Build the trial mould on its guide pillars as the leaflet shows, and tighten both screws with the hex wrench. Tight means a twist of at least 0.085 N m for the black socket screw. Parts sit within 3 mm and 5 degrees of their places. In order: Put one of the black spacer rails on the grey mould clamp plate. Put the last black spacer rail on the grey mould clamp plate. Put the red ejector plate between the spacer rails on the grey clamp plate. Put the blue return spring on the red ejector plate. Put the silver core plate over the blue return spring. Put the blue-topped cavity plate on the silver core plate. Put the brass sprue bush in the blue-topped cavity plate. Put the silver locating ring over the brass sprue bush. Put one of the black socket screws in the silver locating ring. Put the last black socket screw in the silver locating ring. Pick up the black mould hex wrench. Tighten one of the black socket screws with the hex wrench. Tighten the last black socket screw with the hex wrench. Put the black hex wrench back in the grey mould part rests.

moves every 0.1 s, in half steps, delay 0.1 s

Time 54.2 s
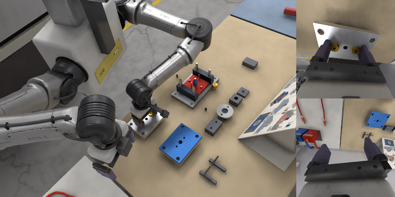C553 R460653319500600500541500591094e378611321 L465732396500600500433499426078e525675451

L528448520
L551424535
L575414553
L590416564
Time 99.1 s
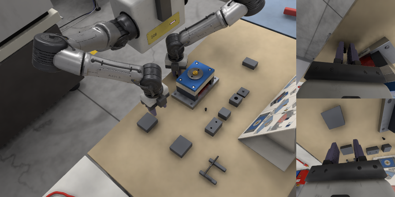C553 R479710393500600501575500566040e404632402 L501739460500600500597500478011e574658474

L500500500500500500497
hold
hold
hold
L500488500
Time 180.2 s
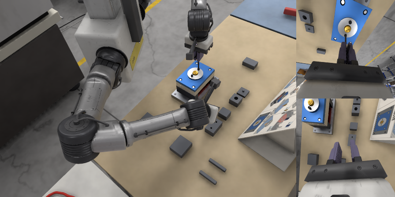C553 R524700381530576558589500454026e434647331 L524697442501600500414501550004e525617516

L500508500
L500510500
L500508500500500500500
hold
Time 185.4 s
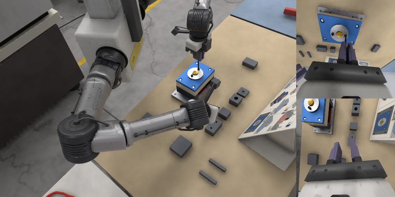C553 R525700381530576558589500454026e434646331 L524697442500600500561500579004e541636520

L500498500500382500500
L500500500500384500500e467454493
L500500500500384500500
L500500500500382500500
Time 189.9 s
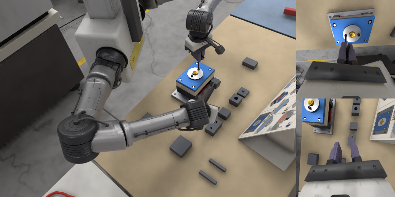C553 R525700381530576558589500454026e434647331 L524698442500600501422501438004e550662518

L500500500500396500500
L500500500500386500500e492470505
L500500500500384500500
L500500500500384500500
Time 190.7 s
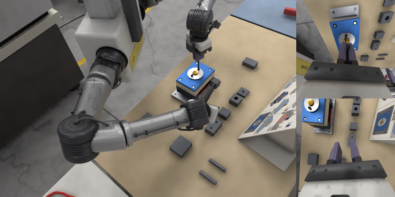C553 R525700381530576558589500454026e434646331 L524698442500600500559500419004e548652520

L500498500500384500500e486464503
L500500498500382500500
L500500498500382500500e482462502
L500500500500384500500
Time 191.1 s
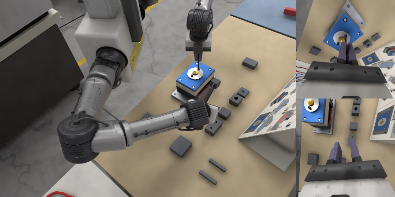C553 R525700381530576558589500454026e434646331 L524698442500600500600500493004e545644520

L500498500500384500500e478458502
L500500500500384500500
L500500500500382500500
L500500500500382500500e471454495
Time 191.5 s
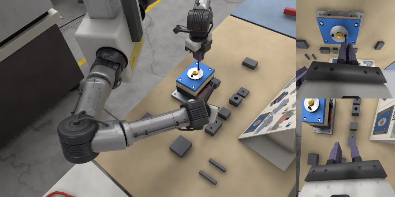C553 R525700381530576558589500454026e434647332 L524698442500600500570500572004e540636520

L500498500500382500500
L500498500500384500500
L500500500500384500500e463456491
L500500500500382498500
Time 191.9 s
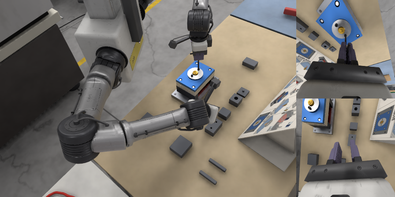C553 R525700381530576558589500454026e434647331 L524698442500600500490500599004e534627519

L500500500500388498500
L500500500500408500500e465464487
L500500502500432500500
L500500500500464500500
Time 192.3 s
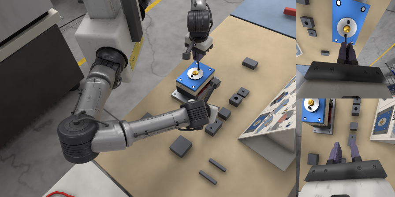C553 R524700381530576558589500454026e434647331 L524698442501600500421500562004e526617516

L500504500
L500508500
L500510500500500500500
hold
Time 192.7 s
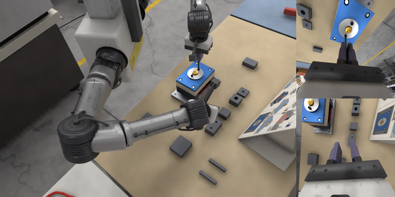C553 R525700381530576558589500454026e434647331 L524698442501600500413500548004e524616515

L500506502
hold
hold
L500506500500548500500
L500506500500596500500e539536512
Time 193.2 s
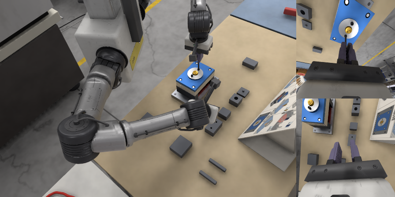C553 R525700381530576558589500454026e434647331 L524699442501600500414501551004e524616515

L500506500500614500500
L500506500500616500500
L500506500500616500500e539548512
L500506500500616502500
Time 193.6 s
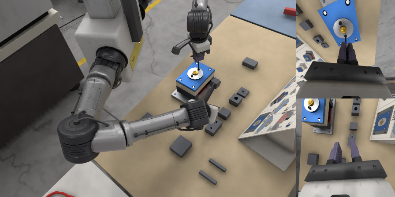C553 R525700381530576558589500454026e434646331 L524699442501600500480500598004e533624518

L500506500500616502500e533546509
L498506500500616500500
L498506502500616500500
L498506502500618502500e527544506
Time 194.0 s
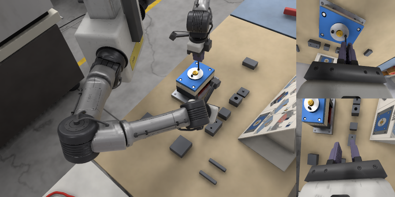C553 R525700381530576558589500454026e434647331 L524699442501600500561500580004e539633520

L500506502500616502500
L498506502500616502500
L498506502502616500500e518540498
L498506502502618500500
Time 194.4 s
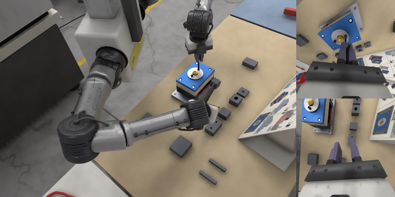C553 R525700381530576558589500454026e434646331 L524699442500600499600500496004e545644520

L498506502502618502500e514536497
L500506502502616502500
L500506502500616502500
L500506502500618500500e512534497
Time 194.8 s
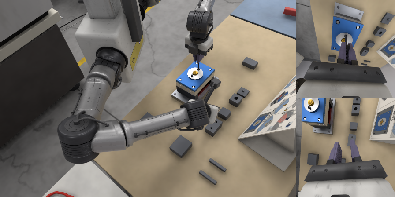C553 R525700381530576558589500454026e434647331 L524699442500600500570500429004e547650520

L500506502500618500500
L500506502502616500500
L500506502502616500500e508530495
L500506502500616500500
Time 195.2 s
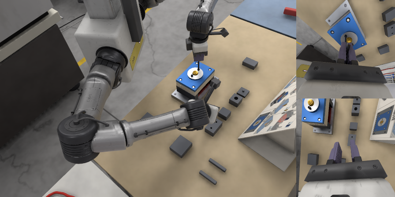C553 R525700381530576558589500454026e434646331 L524699442500600500482500402004e549658519

L500506502500616500500
L500506502500614500500e506526495
L500506502502594500500
L500504502500566500500
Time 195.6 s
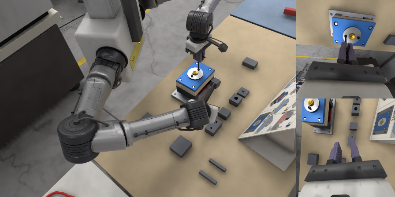C553 R525700381530576558589500454026e434646331 L524699442500600500421500438004e550662518

L500498502500524500500
L500494502500488500500
L500492502502464500500
L500494502502446500500
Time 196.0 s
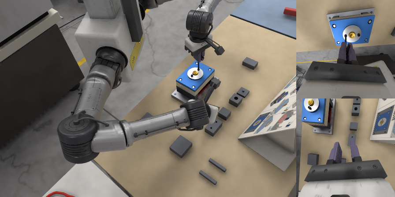C553 R524700381530576558589500454026e434646331 L524698442500600500416500446004e551663518

L500498500500418500500e494476503
L500500500500396500500
L500500500500386500500
L500500500500384500500e492470505
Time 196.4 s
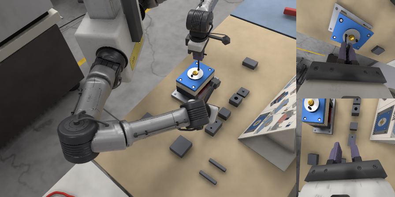C553 R524700381530576558589500454026e434647331 L524698442500600501466501406004e550659519

L500500500500384500500
L500500500500384500500e490466505
L500500500500384500500
L500500500500384500500
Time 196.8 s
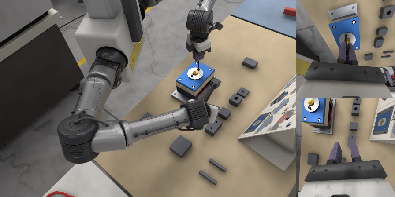C553 R525700381530576558589500454026e434646331 L524698442500600500549500413004e548652520

L500500500500382500500e486466503
L500500500500384500500
L500500498500382500500e484462501
L498500498500382500500
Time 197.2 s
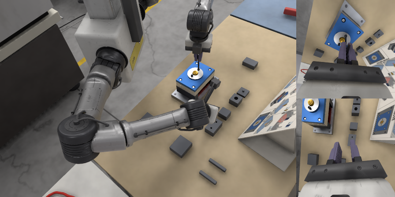C553 R525700381530576558589500454026e434647331 L524698442500600500598500482004e545645520

L500500500500384500500e480460500
L500500500500384500500
L500500500500384500500e476458498
L500500500500382500500
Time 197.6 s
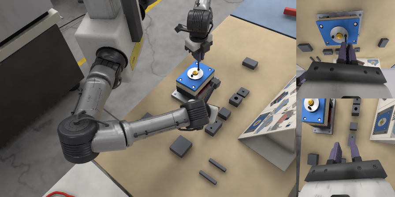C553 R525700381530576558589500454026e434647331 L524698442500600500577500564004e541637520

L500498500500382500500
L500498500500382500500e469454493
L500500500500384500500
L500500500500384500500e461452489
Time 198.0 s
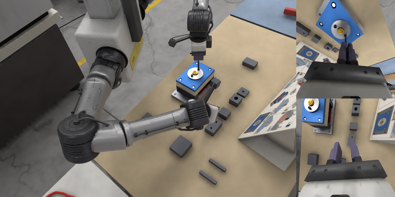C553 R525700381530576558589500454026e434646331 L524698442500600500489500599004e533625518

L500500500500384500500
L500500500500388500500
L500500500500408498500e463464487
L500500500500432498500
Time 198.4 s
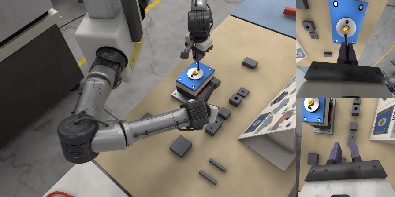C553 R524700381530576558589500454026e434646331 L524698442500600500426500567004e527619516

L500502500500464500500
L500504500
L500508500500498500500
L500510502
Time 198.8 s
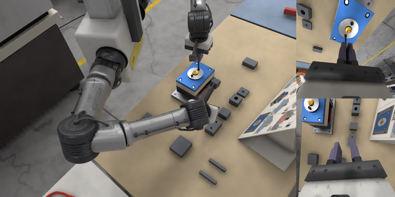C553 R525700381530576558589500454026e434646331 L524698442500600500412500548004e523615514

L500512502
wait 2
L500506500
L500500500500506500500
L500500502500522500500
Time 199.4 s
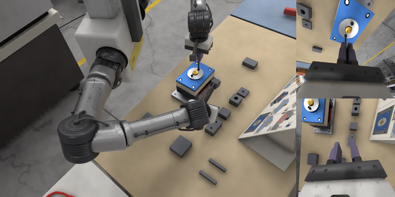C553 R525700381530576558589500454026e434647331 L524698442500600500412500548004e523615515

L500500502500534500500
L500502500500526500500
L500506500
L500508500e495498494
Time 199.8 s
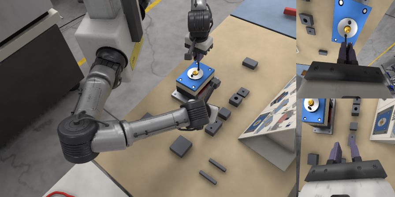C553 R525700381530576558589500454026e434647331 L524698442500600500422501563004e526617516

L500512500
hold
hold
L500506500
L500502500500494498500
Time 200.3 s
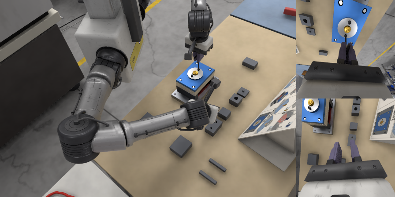C553 R525700381530576558589500454026e434647331 L524698442500600500422500563004e525617516

L500500502500462498500
L500500502500432500500
L500502500502448500500
L500504500502480500500
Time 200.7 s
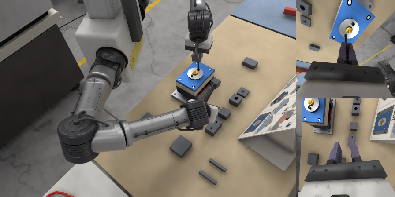C553 R525700381530576558589500454026e434647331 L524698442500600500406500535004e522614515

L500508500
L500512502
hold
hold
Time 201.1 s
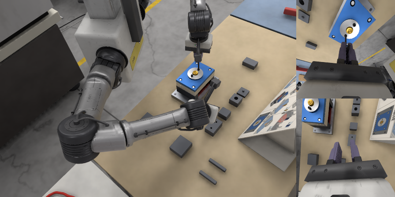C553 R525700381530576558589500454026e434647331 L524698442500600500405500532004e521614514

L500504502
L500492500500508500500
L500480500500534500500e505502510
L500472500500558500500
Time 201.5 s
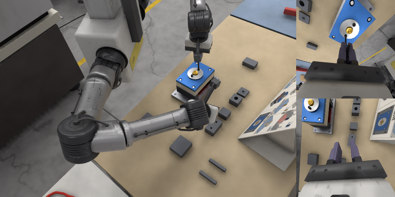C553 R524700381530576558589500454026e434647331 L524698442500600500407500537004e522614514

L500472500500568500500
L500476500500564500500
L500486500500540500500
L500496500500514500500
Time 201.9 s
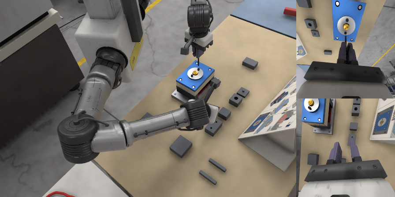C553 R525700381530576558589500454026e434647331 L524692442500600500434500575004e526618518

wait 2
L500500500
hold
L500500500500504500500
L500504500500526500500
